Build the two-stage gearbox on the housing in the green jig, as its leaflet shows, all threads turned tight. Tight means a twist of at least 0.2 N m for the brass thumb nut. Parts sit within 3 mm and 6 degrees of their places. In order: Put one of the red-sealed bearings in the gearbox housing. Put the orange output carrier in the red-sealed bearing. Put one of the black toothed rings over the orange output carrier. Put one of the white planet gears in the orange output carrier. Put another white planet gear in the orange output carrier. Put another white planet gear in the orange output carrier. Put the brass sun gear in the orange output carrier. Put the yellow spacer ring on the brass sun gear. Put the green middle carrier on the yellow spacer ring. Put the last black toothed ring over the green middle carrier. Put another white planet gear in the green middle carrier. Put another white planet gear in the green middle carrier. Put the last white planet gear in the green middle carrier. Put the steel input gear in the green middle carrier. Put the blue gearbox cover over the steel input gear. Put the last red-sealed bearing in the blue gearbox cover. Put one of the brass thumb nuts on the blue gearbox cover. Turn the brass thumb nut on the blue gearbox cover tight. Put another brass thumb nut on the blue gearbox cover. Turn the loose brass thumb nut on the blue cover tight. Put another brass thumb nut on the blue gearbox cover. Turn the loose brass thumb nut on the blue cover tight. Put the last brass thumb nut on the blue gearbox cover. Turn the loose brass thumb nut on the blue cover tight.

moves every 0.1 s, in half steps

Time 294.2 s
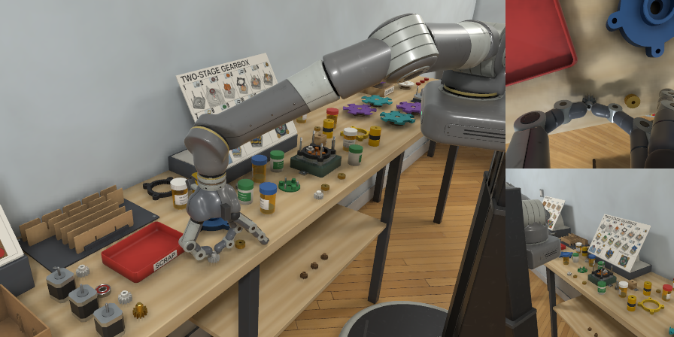C526 R483664462500600500583500556006t500483658i530618663m500513660r470617663e569548455

R500488500i500492506r500492506
R500488502i500492506r500492505
Ri500493505r500492505
Rr500492505
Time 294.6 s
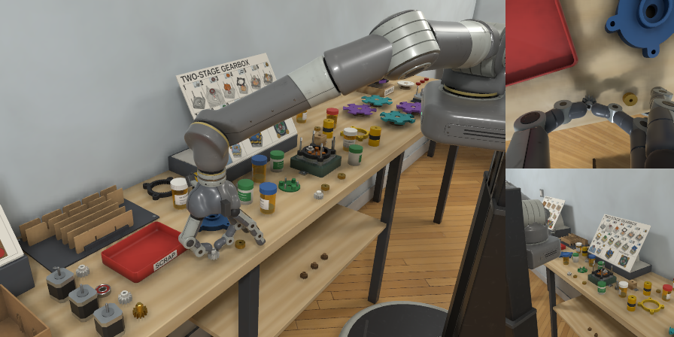C526 R483662462500600500583500556006t500483658i530610669m500513660r470608669e570547455

Ri500498501r500492505
Rr500492505
R500496500i500499500r500492504e503506495
R500476500i500497502
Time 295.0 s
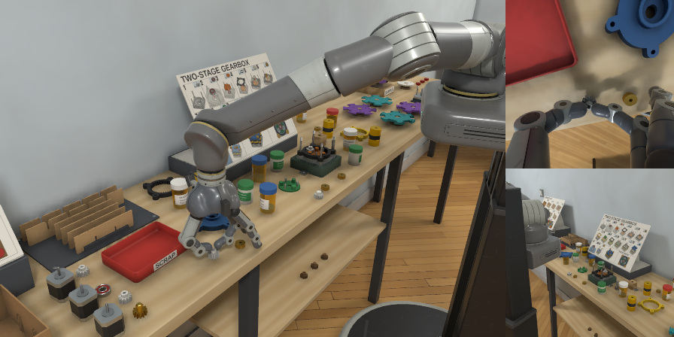C526 R483662462500600500583500556006t500483658i530607671m500513660r470598675e570547455

R502450500i500495503
R503426504500498500500i500495503r500498501
R505414507500494500500i500498501
R512408518500484500500i500498501
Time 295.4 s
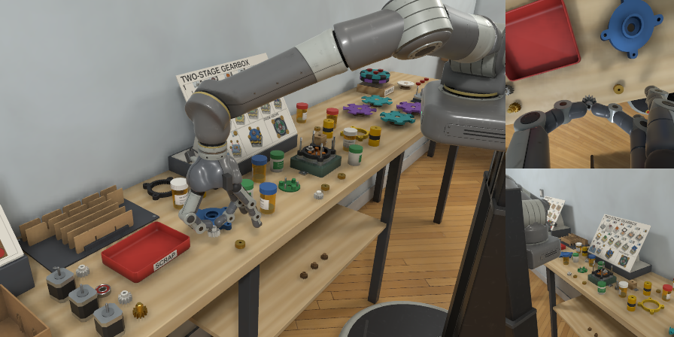C526 R483645463499600500581501559006t500483658i530602673m500513660r470595676e573537454

R521412535500470498500
R533430555502454498500
R542452572502440498500
R549476578500432498500
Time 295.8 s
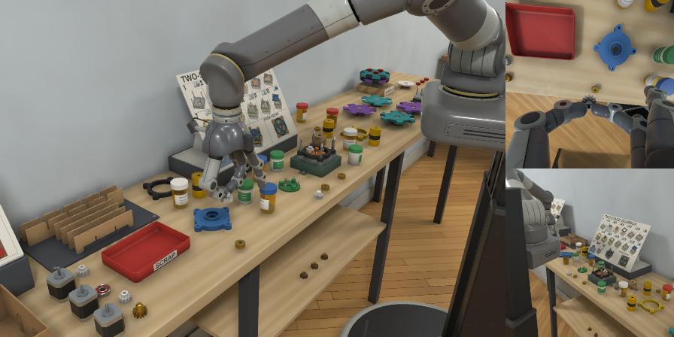C526 R491631476499600500553500585006t500483658i530601674m500513660r470595676e578519459

R550490584502428498500
R553498586502426498500e504440546
R553500586502426498500
R553500586502426498500
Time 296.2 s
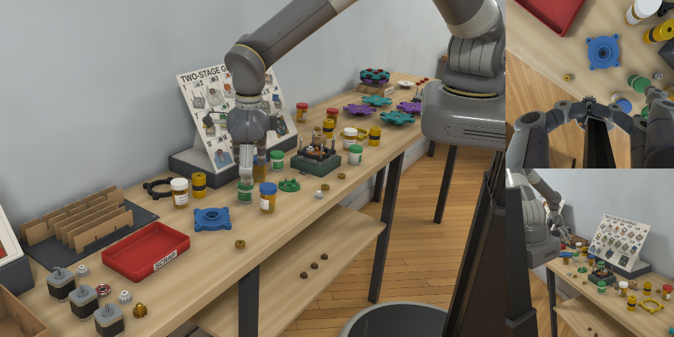C526 R503631495500600500498500600006t500483658i530601674m500513660r470595676e578504471

R552498584500426498500
R552498584500426498500
R553500586502426498500
R555500585502426498500
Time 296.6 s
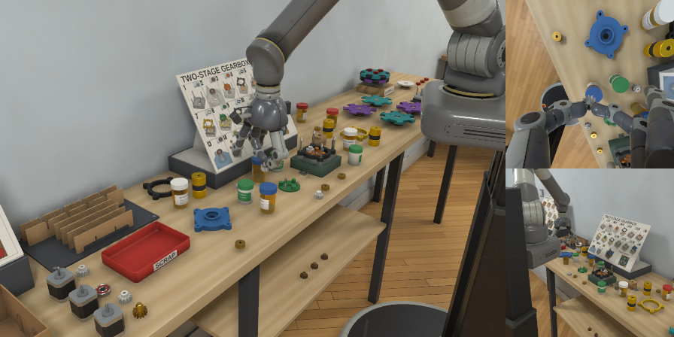C526 R513631511500600500449500586006t500483658i530601674m500513660r470595676e578492487

R552500584500426498500
R552498584500428498500
R553498586500428498500
R552500584500426500500e511476571
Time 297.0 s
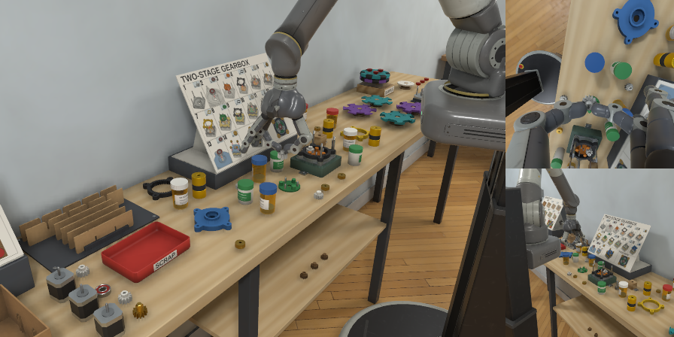C526 R526631532500600500408500539006t500483658i530601674m500513660r470595676e580484505

R552500584502426500500
R552500584502428498500
R553500586499428496500
R553500586500426498500
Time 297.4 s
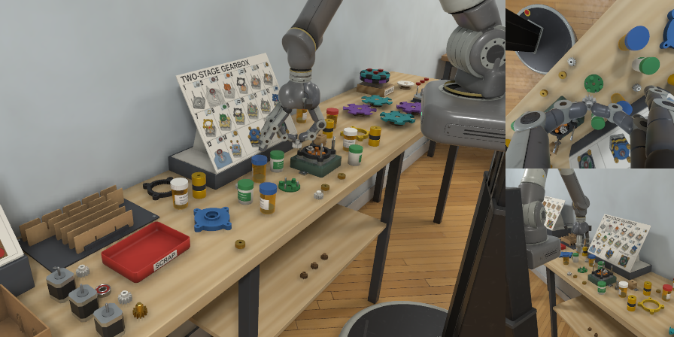C526 R537631551501600500402501482006t500483658i530601674m500513660r470595676e583480521

R552500584500426498500
R554500584502428498500
R552504584502428498500
R550518582500430498500
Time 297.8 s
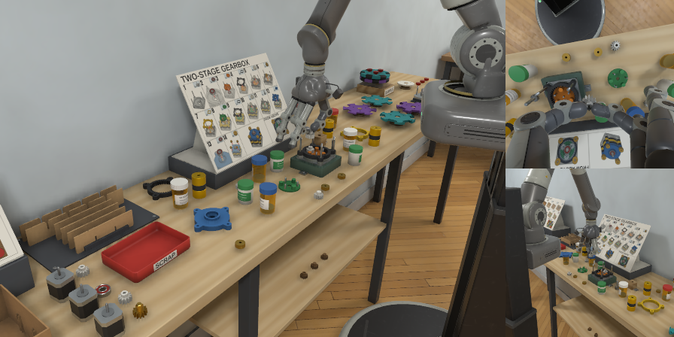C526 R547631568501600501422502437006t500483658i530601674m500513660r470595676e589478537

R546536575500436498500
R535556557500450500500
R523566536500468500500
R512560518502484500500
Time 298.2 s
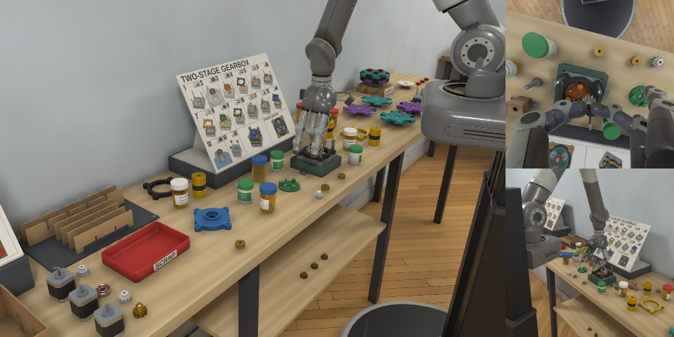C526 R556644581502600501453502412006t500483658i530601674m500513660r470595676e586484554

R503544506
R500524500
R502506500500500500500
hold
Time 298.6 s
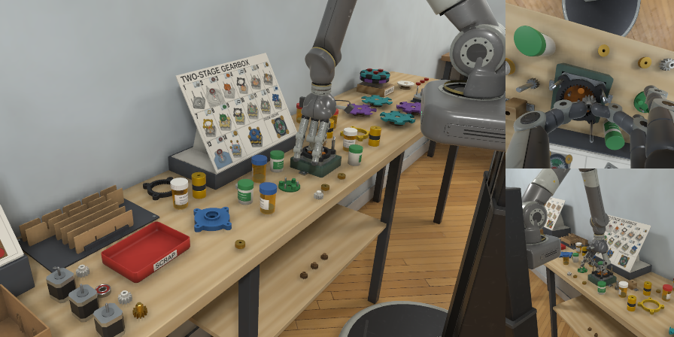C526 R556649582502600501454502411006t500483658i530601674m500513660r470595676e582488557

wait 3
R500500500
hold
hold
R498506500500502502500
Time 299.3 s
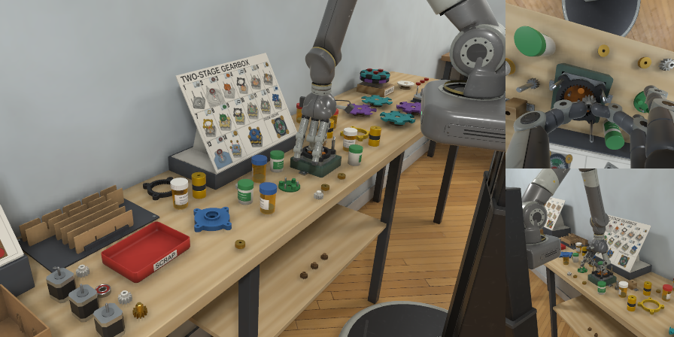C526 R556649581502600501454502411006t500483658i530601674m500513660r470595676e582488557

R498512500500504502500
hold
hold
hold
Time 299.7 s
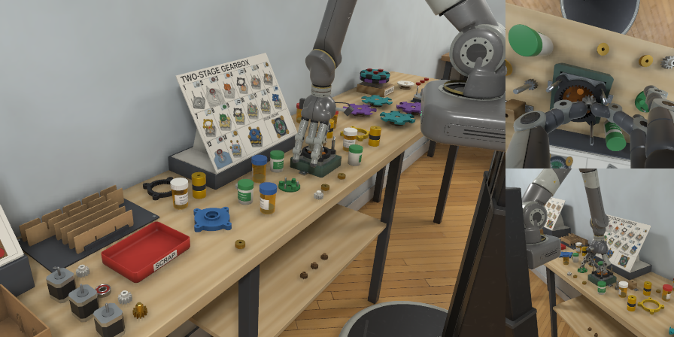C526 R556650581501600502452502412006t500483658i530601674m500513660r470595676e582489558

hold
hold
hold
R500502498
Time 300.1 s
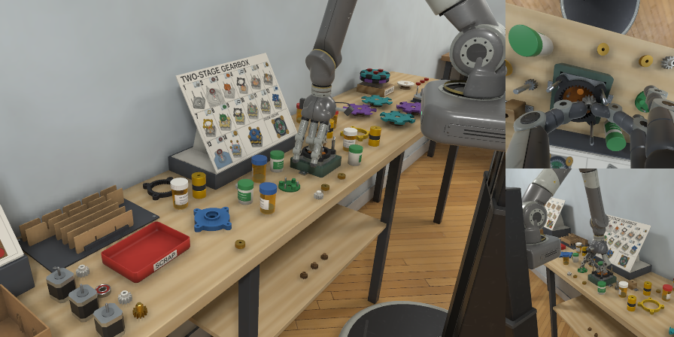C526 R556650581501600502452502412006t500483658i530601674m500513660r470595676e582489558

R500508498502502500500
R500510500
R500510500
R500510500
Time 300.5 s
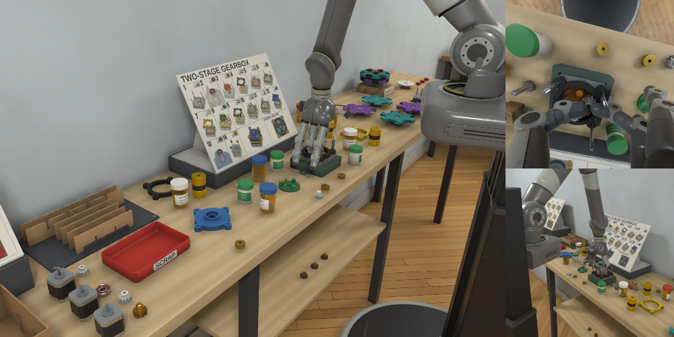C526 R556652581501600502452503413006t500483658i530601674m500513660r470595676e580490558

R500512498
R500510498
hold
hold
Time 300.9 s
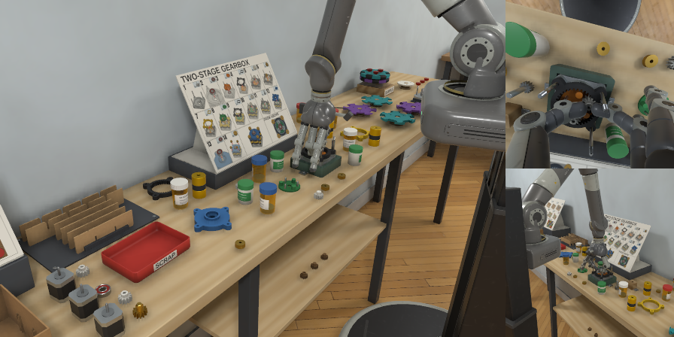C526 R556654581501600502452503412006t500483658i530601674m500513660r470595676e579491558

hold
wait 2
Rt500502499m500497499
Rt500500499m500499500
Rt500498500m500502500
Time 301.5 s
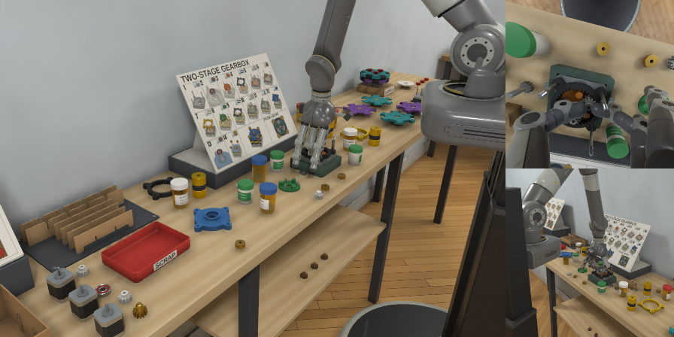C526 R556654581501600502452503413006t500483658i530601674m500513660r470595676e579491558

Rt500497500m500503500
Rt500497500m500504500
Ri500507496m500503500r500508496
Rt500499500i500514491r500517491
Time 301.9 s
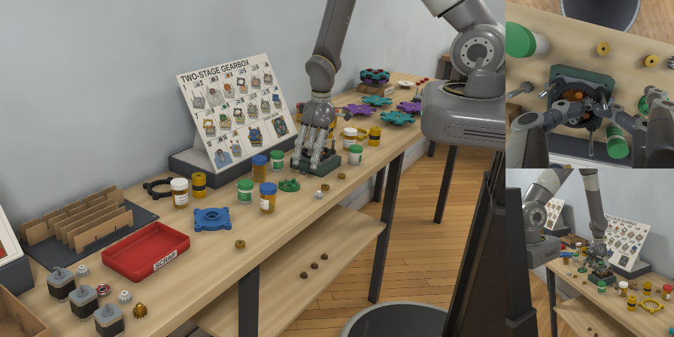C526 R556654581501600502452503413012t500480658i530603673m500516660r470596676e579491558

Ri500517488r500519489
Rt500501500i500514489r500516489
Ri500510492r500512491
Ri500506495r500510492
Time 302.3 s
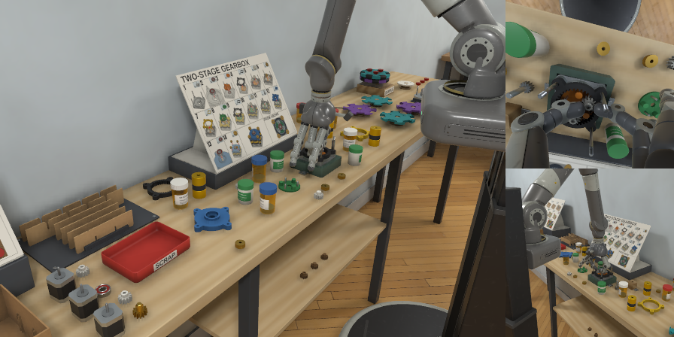C526 R556654581501600502452503413013t500481658i530621660m500517660r470618663e579491558

Ri500503497
Rr500503497
R498488498t500499500i500501499m500501500
R495468497
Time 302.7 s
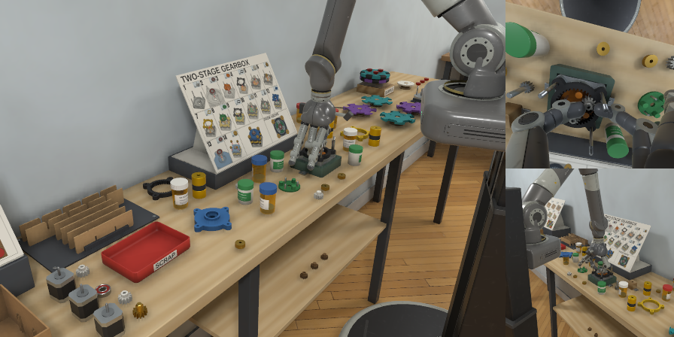C526 R555653581501600502452503413013t500481658i530624658m500517660r470622659e579491558

R480452490500500498500i500501499r500504497e510472457
R455446476499500496500
R428456461497498492500r500502498
R410472452494496491500
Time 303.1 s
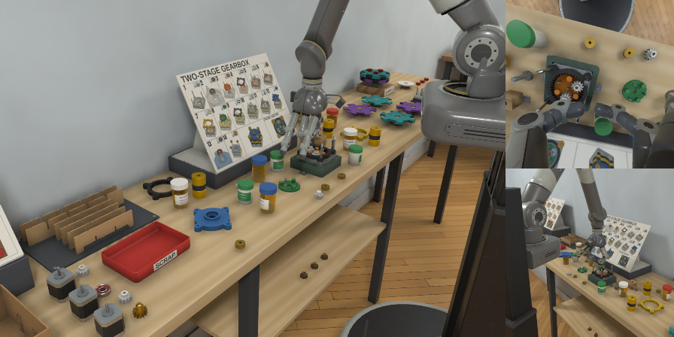C526 R546642576503600501452503412014t500480658i530624657m500518660r470625657e580486547

R399488448494496491500
R396496446494498491500
R396500444492498491500
R398500444492496491500
